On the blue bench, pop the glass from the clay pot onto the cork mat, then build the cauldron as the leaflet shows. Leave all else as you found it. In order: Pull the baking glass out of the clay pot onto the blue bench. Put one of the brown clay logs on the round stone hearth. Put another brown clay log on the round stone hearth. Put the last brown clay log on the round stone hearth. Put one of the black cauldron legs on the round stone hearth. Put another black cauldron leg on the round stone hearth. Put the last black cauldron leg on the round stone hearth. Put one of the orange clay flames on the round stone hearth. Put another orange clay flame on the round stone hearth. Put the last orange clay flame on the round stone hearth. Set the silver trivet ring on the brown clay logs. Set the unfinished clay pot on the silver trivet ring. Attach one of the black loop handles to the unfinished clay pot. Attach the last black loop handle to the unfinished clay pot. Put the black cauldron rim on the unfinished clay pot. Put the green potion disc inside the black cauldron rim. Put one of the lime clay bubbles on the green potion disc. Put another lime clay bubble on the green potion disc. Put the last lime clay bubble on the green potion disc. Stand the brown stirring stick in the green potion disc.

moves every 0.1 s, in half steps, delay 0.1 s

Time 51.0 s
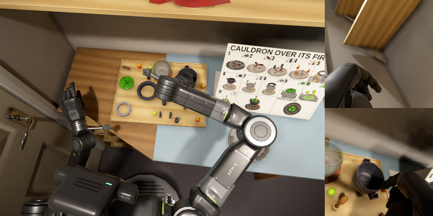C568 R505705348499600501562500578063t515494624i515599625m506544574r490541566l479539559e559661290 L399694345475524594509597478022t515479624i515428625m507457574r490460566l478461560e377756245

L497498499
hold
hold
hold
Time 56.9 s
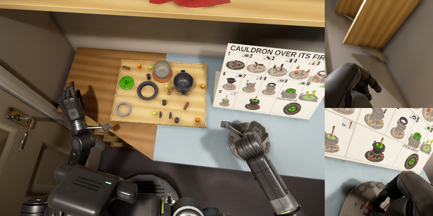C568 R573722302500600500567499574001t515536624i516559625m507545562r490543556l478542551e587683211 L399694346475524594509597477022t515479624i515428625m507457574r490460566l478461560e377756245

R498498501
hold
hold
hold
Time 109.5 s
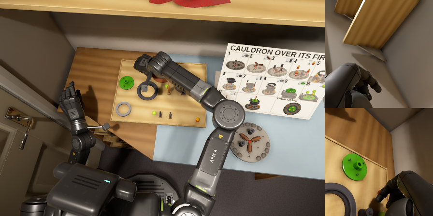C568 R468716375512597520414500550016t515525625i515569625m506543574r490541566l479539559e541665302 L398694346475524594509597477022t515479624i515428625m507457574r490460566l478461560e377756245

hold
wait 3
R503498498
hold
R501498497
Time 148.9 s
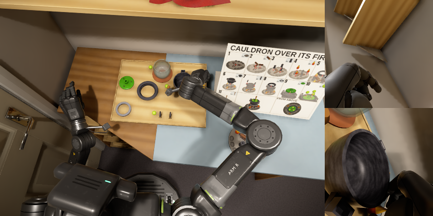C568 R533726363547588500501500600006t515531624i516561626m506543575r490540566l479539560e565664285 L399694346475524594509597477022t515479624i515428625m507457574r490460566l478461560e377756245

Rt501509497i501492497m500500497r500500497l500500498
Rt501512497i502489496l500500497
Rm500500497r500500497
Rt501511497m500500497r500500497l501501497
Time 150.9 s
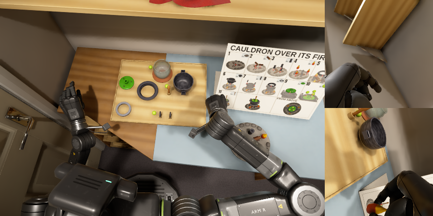C568 R549711323544588517463500593005t515532624i516559625m507545563r490543556l478542551e589677234 L399694346475524594509597477022t515479624i515428625m507457574r490460566l478461560e377757246

R573496407500472500500
R567496404497472499500
R559496399497472499500e455592378
R552500398500474500500e443584397
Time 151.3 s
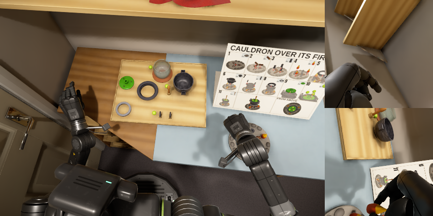C568 R563710302540588526445500583005t515532624i516559625m507545563r490543556l478542551e583697204 L399694346475524594509597478022t515479624i515428625m507457574r490460566l478461560e377756245

R552502398500476500500e438572409
R548516408497480499500t502511497e440558424
R536540431497484499500e443544438
R522550457497488499500e455532459
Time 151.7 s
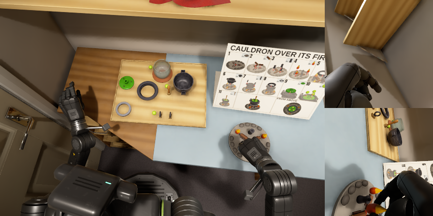C568 R573714283535588533433499574005t515532624i516559625m507545563r490543556l478542551e569711187 L399693346475524594509597478022t515479624i515428625m507457574r490460566l478461560e377756245

R510546481497492499500e472520479
R502528496
R501512502498498501500
hold
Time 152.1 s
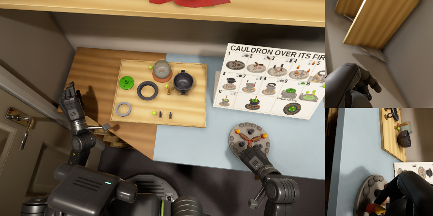C568 R574721281534588533430500571005t516532624i516559625m507545563r490543556l478542551e565714184 L399694346475524594509597477022t515479624i515428625m507457574r490460566l478461560e377756245

hold
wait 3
R498498504
hold
R498500504
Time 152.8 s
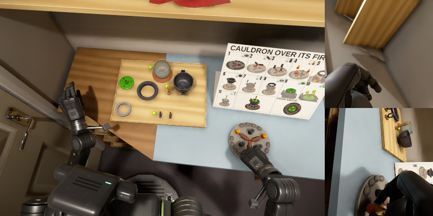C568 R574721281533588533430500571005t516532624i516559625m507545563r490543556l478542551e566714184 L399694346475524594509597478022t515479624i515428625m507457574r490460566l478461560e377756245

hold
hold
R501490506489500502500
R505484513481500504500
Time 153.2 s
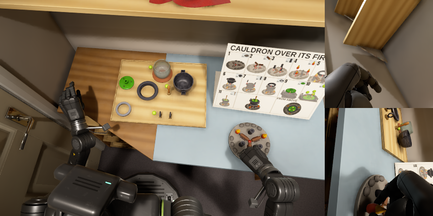C568 R574722281533589532430500571005t516532624i516559625m507545563r490543556l478542551e567712185 L399694346475524594509597478022t515479624i515428625m507457574r490460566l478461560e377756245

R506494515480500505500
R504506511481500504500
R501508506488500503500
hold
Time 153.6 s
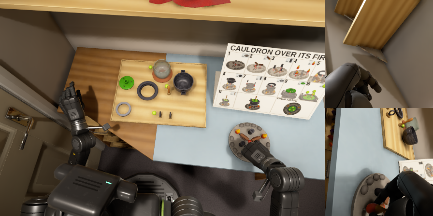C568 R576721283530593520430508571005t516532624i516559625m507545563r490543556l478542551e574705190 L399694346475524594509597477022t515479624i515428625m507457574r490460566l478461560e377756245

R498498501
hold
hold
R500500500
R500504500
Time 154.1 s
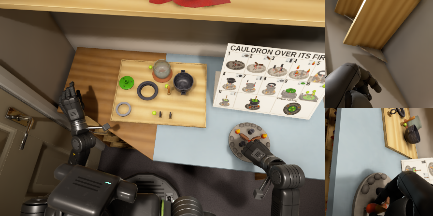C568 R576722283530594519430508571005t516532624i516559625m507545563r490543556l478542551e574705190 L399694346475524594509597477022t515479624i515428625m507457574r490460566l478461560e377756245

R498506501
R498508501
R497508499
R497506499e496510500
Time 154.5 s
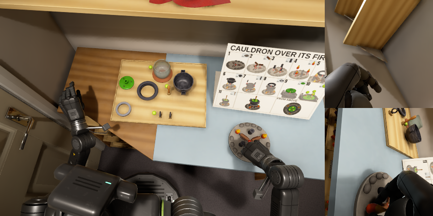C568 R576723283530594519430508571005t516532624i516559625m507545563r490543556l478542551e574706190 L399694346475524594509597477022t515479624i515428625m507457574r490460566l478461560e377756245

R498504501
R499502503t502509498i501493498
R498502501t500503499i500498499
Rt500499500i500501500
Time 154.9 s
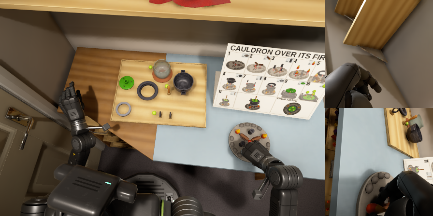C568 R576724283530593519430508571006t516532624i516560625m507545563r490543556l478542551e573707190 L399694346475524594509597478022t515479624i515428625m507457574r490460566l478461560e377756245

Rt500499500i500501500
Rt500498500i500502500
Rt500498500i500502500
Rt500494500i500506500m500500502r500499501l500499501
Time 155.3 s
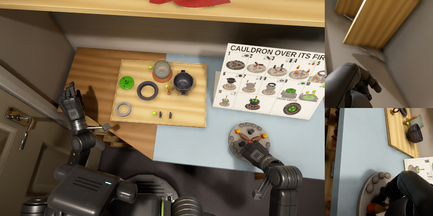C568 R576725283530594519430508571009t516529624i516562625m507545563r490543556l478542551e573707190 L399694346475524594509597477022t515479624i515428625m507457574r490460566l478461560e377756245

Ri500507500r500499502
Rm500499507r500498506l501498505
Ri499503500m500498508r500499504l501499504
Rm499499507l501498504
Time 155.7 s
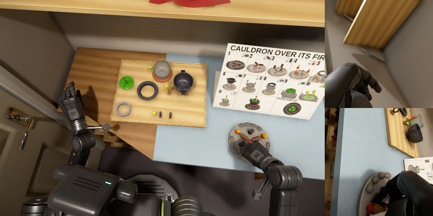C568 R576725283530594519430508571017t515524624i516569625m507543570r490541561l479540555e573707190 L399694346475524594509597478022t515479624i515428625m507457574r490460566l478461560e377756245

Rm499500502r500498503l500500504
Rm500500502r500498503l500500504
Rm500501502r500499503l500500502
Rl500500501
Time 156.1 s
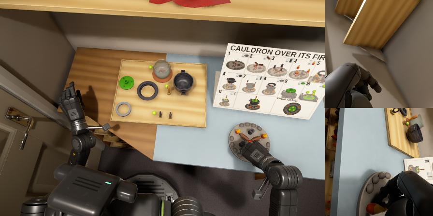C568 R576725283530594519430508571018t515524624i515570625m506543573r490539564l478539559e573707190 L399694346475524594509597478022t515479624i515428625m507457574r490460566l478461560e377756245

R498496501r500501501
R495486499r500501501
R491476496r500501501
R488470495
R486466496
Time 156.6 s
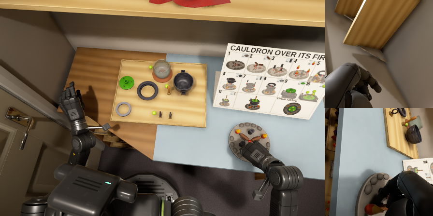C568 R575722282530593519430508571018t515524624i515570625m506544574r490540565l478539559e573706190 L399694346475524594509597478022t515479624i515428625m507457574r490460566l478461560e377756245

R475450501e514488517
R456438507498502504500e524480534
R434448529496502505500e535470545
R419470551497502506500t500497500i500503500e538460559
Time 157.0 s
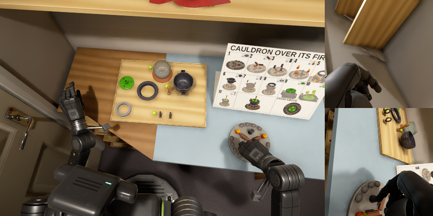C568 R568711283529594518430508571018t515524624i515570625m506544574r490540566l478539559e578702196 L399694346475524594509597478022t515479624i515428625m507457574r490460566l478461560e377756245

R411490565497502506500t500491500i500509500e539452568
R410500568497504506500t500486500i500514500e536444574
R410504568497504506500t500483500i500516500e532438583
R410504568498504508500t500482500i500517500e525438592
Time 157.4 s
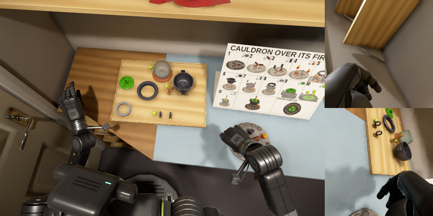C568 R552709294526595515431507572031t515516624i515579625m506544574r490540566l478539559e585693208 L399694346475524594509597478022t515479624i515428625m507457574r490460566l478461560e377756245

R408504565498502508500
R405504559498502508500
R401504553498504508500
R397504546498504508500
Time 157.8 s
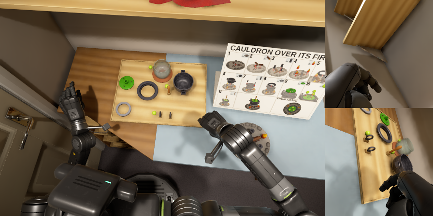C568 R533710308521597512432506573057t515498624i515595625m506544574r490540566l478539559e589679229 L399694346475524594509597477022t515479624i515428625m507457574r490460566l478461560e377756245

R396504539498504508500
R393504534496504509500e469442606
R392504532496504509500e460442604
R393502531498504508500
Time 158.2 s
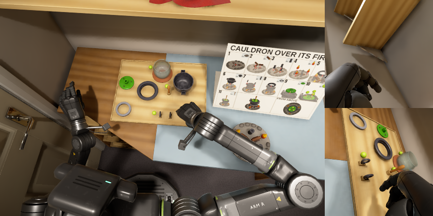C568 R510712317516598508434504575057t515498624i515595625m506544574r490540566l478539559e585667252 L399694346475524594509597477022t515479624i515428625m507457574r490460566l478461560e377756245

R393504531498504508500
R394504533498504508500
R396504537496502509500
R397502538498502508500e422478582
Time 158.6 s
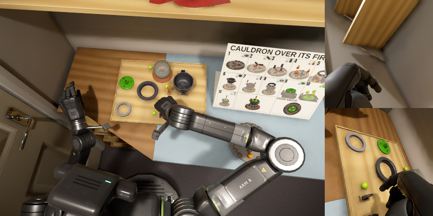C568 R488713324510599505437503577057t515498624i515595625m506544574r490540566l478539559e572658275 L399694346475524594509597477022t515479624i515428625m507457574r490460566l478461560e377756246

R396502537498504508500e415482577
R397504534498504508500e415490570
R394504529498502508500e411498563
R396504523499502505500e412500555
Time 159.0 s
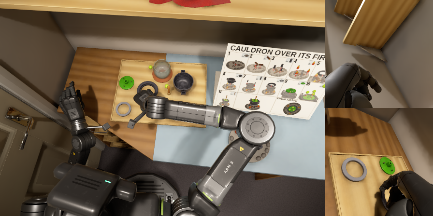C568 R466714332505600502438502579057t515498624i515595625m506544574r490540566l478539559e554655291 L398694346475524594509597477022t515479624i515428625m507457574r490460566l478461560e377757246

R405510516499502505500e418502545
R419516512500502504500
R447522508
R474522503501502502500
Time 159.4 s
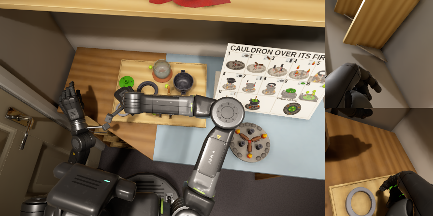C568 R443718337501600500439501579057t515498624i515595625m506544574r490540566l478539559e534656303 L398694346475524594509597477022t515479624i515428625m507457574r490460566l478461560e377757246

R493516500
R499504498501500502500
hold
hold
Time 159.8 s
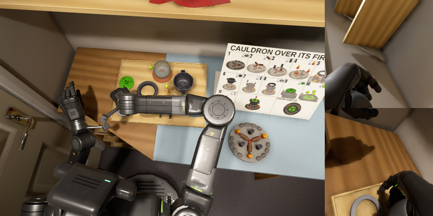C568 R441721337500600500440500580057t515498624i515595625m506544574r490540566l478539559e533657304 L398694346475524594509597477022t515479624i515428625m507457574r490460566l478461560e377757246

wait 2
R502498496
hold
R502498496
hold
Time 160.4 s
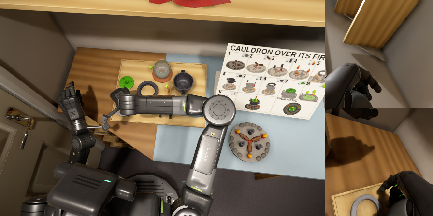C568 R442721337500600500440500580057t515498624i515595625m506544574r490540566l478539559e533657304 L398694346475524594509597477022t515479624i515428625m507457574r490460566l478461560e377757246

hold
R501514497
R501528495
R501530495498500501500
R501520497
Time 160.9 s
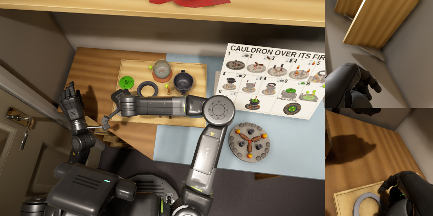C568 R442724336500600500440500580057t515498624i515595625m506544574r490540566l478539559e533659304 L398694346475524594509597477022t515479624i515428625m507457574r490460566l478461560e377757246

R500510500
hold
hold
R501498497t500503500i500497500
Rt500505500i500495500
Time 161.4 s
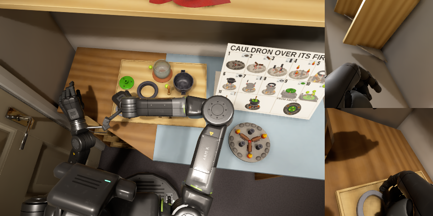C568 R442727336500600499440500580056t515498624i515595625m506544574r490540566l478539559e533661305 L398694346475524594509597477022t515479624i515428625m507457574r490460566l478461560e377757246

Rt500505500i500495500
Rt500505500i500495500
Rt500505500i500495500
Rt500505500i500495500
Rt500502500i500497500
Rt500507500i501492500m500500498r500500499l501500499
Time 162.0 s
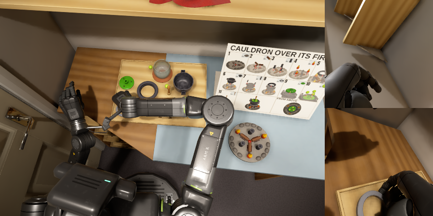C568 R442727336500600499440500580046t515505624i515588625m506544574r490540565l478539559e533661305 L398694346475524594509597477022t515479624i515428625m507457574r490460566l478461560e377757246

Rt500513500i501487500m500500497r500500497l501500497
Rt500515500i501485500m500500497
Rt501517499i501484499m500500497r500500497l501500497
Rm500500497r500500497
Rm500500497l500500498
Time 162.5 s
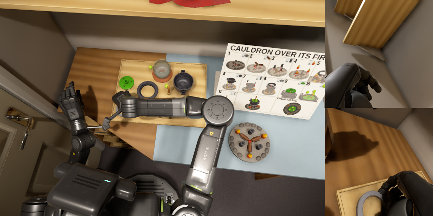C568 R442727336500600499440500580044t515506624i515586625m506544570r490540561l479539556e533661305 L398694346475524594509597477022t515479624i515428625m507457574r490460566l478461560e377757246

Rm500500497r500500497l500500498
hold
Rm500500497r500501497l500501498
R501488497
R505476497m500500497l500501498
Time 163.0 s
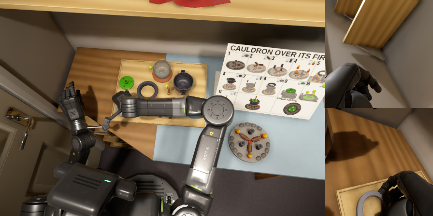C568 R442727336500600499440500580044t516506624i515586625m506544566r491540558l479540553e533661305 L398694346475524594509597477022t515479624i515428625m507457574r490460566l478461560e377757246

R529458490500502500500m500501498r499501499
R559450482e554470469
R585454476500504500500e578472455
R603466471500504500500r500501499l500501499e594484443
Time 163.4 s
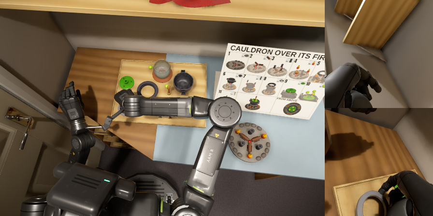C568 R448720335500600499441500580045t516506624i515586625m506545563r490541557l478541552e540657301 L398694346475524594509597477022t515479624i515428625m507457574r490460566l478461560e377756245

R611478468500506500500e601500435
R609484469500506500500e596508426
R611486468499506498500e592514419
R611490468497506499500e590518409
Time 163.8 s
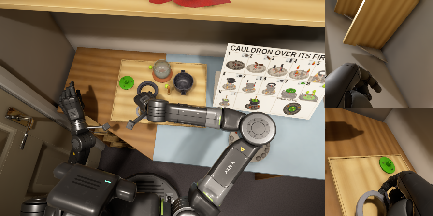C568 R473714327499600500444499583045t516506624i515586625m506545563r490542556l478542551e565657283 L398694346475524594509597477022t515479624i515428625m507457574r490460566l478461560e377756245

R611490468499506498500
R610492467499506498500
R610494467499506498500
R609494469500506500500
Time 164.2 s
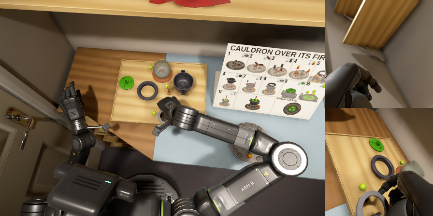C568 R494713321500600500448500585045t516506624i515586625m506545563r490542556l478542551e578662266 L399694346475524594509597477022t515479624i515428625m507457574r490460566l478461560e377756245

R612494470500508500500
R611494468499508498500
R611496468499506498500
R609494469499506498500
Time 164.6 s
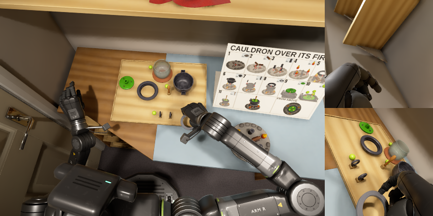C568 R521712314499600500453500588045t516506624i515586625m506545563r490542556l478542551e589676235 L399694346475524594509597477022t515479624i515428625m507457574r490460566l478461560e377756245

R608496470499506498500
R609496469499506498500e493548416
R609498469499506498500e490550427
R608500470499506498500e487546438
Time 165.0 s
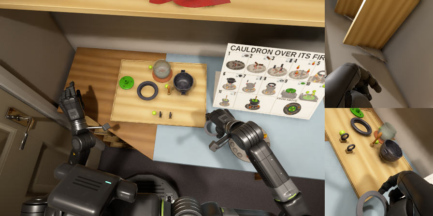C568 R542711308499600500456500590045t516506624i515586625m506545563r490542556l478542551e588683220 L399694346475524594509597477022t515479624i515428625m507457574r490460566l478461560e377756245

R609502472499506498500
R609502472500506500500
R595506473
R579510477499504498500e490518475
